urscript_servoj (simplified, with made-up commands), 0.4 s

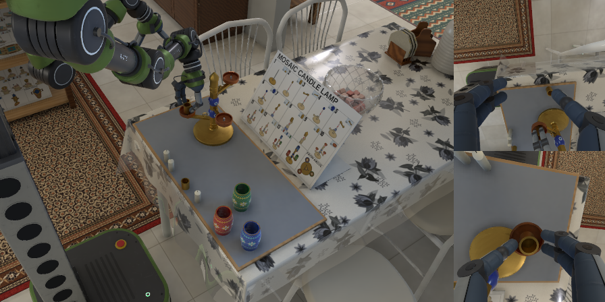R joints -42 40 38 -24 -100 -63, 500 132 894, -17 10 -98, -20 97 13, 34, tips 0 -26 146, 12 25 146, -12 25 147. L joints 24 -1 112 22 -77 147, 484 358 988, 0 0 -100, 98 -19 0, 66, tips 0 42 146, 12 -41 146, -12 -41 147. Torso joints 757. Base. Camera -51 -923 1892, 40 57 -72, 84 -54 3
right: servoj([-0.7330, 0.6930, 0.6575, -0.4261, -1.7469, -1.0966])
right: rq_move(187)
right: set_thumb([0.000, -0.026, 0.146])
right: set_index([0.012, 0.025, 0.146])
right: set_middle([-0.012, 0.025, 0.147])
left: servoj([0.4232, -0.0211, 1.9629, 0.3897, -1.3522, 2.5608])
left: rq_move(122)
left: set_thumb([0.000, 0.042, 0.146])
left: set_index([0.012, -0.041, 0.146])
left: set_middle([-0.012, -0.041, 0.147])
set_torso([0.757])
set_base([0.000, 0.000, 0.0000])

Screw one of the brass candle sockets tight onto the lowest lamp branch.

right: servoj([-0.7920, 0.5372, 0.9192, -0.5941, -1.3997, -1.8665])
right: set_thumb([0.000, -0.026, 0.145])
right: set_index([0.012, 0.026, 0.147])
right: set_middle([-0.012, 0.025, 0.146])
left: servoj([0.4229, -0.0204, 1.9617, 0.3897, -1.3518, 2.5610])
